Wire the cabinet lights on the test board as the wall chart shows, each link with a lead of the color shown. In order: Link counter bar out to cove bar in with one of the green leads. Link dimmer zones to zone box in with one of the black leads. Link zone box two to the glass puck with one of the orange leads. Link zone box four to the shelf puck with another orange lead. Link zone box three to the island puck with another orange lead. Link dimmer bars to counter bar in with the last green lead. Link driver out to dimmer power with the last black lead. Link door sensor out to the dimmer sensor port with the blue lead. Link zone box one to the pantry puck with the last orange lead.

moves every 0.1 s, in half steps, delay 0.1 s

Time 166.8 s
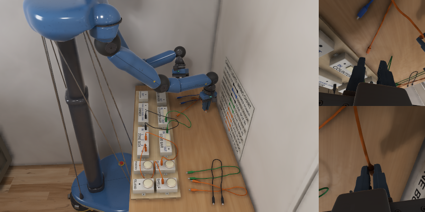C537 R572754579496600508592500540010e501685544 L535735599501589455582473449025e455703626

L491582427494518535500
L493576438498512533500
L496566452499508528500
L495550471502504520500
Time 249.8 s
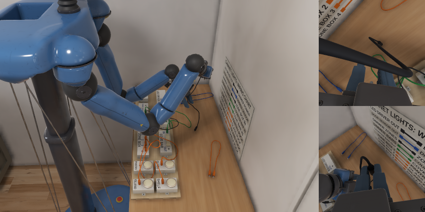C537 R555667526533566568589502455010e487688462 L542721544544590500431534436026e447708543

R472600413487502510500
R470594405488504511500
R469586398488506511500
R468580392487508510500
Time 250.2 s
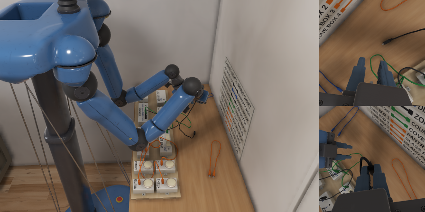C537 R549690506529574561588505453010e475699450 L542721544544590500431534436026e447708543

R466570386488510507500
R464562382488514507500
R463554379488516507500
R461546375490518506500
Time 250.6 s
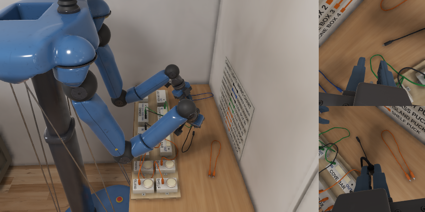C537 R542706481528581552584505446010e461706440 L542721544544590500431534436026e447708543

R460536374489520504500
R458528375489524504500
R462524382489526501500
R469526403490524499500
